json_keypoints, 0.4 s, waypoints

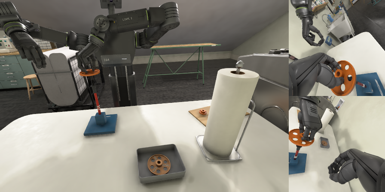R 510 -237 381, 0 0 -100, 64 76 0, 19, tips 13 23 105, 20 56 106, 5 53 105, -9 36 47, -18 35 43. L 421 -88 329, 1 0 -100, -49 87 0, 19, tips 13 -23 104, 20 -54 105, 5 -54 105, -9 -35 47, -18 -35 43. Base. Camera 1041 133 487, -89 4 -45, 7 100 -4
{"right": {"points": [509.4, -236.5, 500.7, 497.2, -251.8, 380.8, 522.3, -222.2, 380.7], "thumb": [12.8, 22.8, 104.8], "index": [20.4, 55.8, 105.5], "middle": [5.4, 52.7, 105.2], "ring": [-8.5, 36.2, 46.7], "little": [-18.1, 34.8, 42.8]}, "left": {"points": [420.3, -88.3, 449.1, 411.6, -71.3, 329.1, 430.6, -104.9, 329.2], "thumb": [12.9, -22.8, 104.5], "index": [20.0, -53.9, 105.1], "middle": [5.3, -54.1, 105.3], "ring": [-8.8, -35.2, 47.3], "little": [-18.4, -35.3, 42.9]}, "base": [0.0, 0.0, 0.000]}

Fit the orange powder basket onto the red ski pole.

{"right": {"points": [509.8, -236.2, 500.6, 502.6, -245.9, 380.6, 517.7, -228.0, 380.6], "thumb": [14.3, 32.8, 102.7], "index": [18.3, 46.8, 103.0], "middle": [5.9, 51.9, 104.6], "ring": [-8.8, 35.5, 47.2], "little": [-17.8, 34.8, 42.8]}, "left": {"points": [418.9, -88.3, 409.9, 413.6, -77.7, 289.9, 425.2, -98.2, 289.9], "thumb": [12.9, -37.8, 100.5], "index": [19.0, -47.9, 104.1], "middle": [5.1, -46.8, 102.4], "ring": [-9.0, -35.4, 47.0], "little": [-18.0, -34.5, 43.0]}}
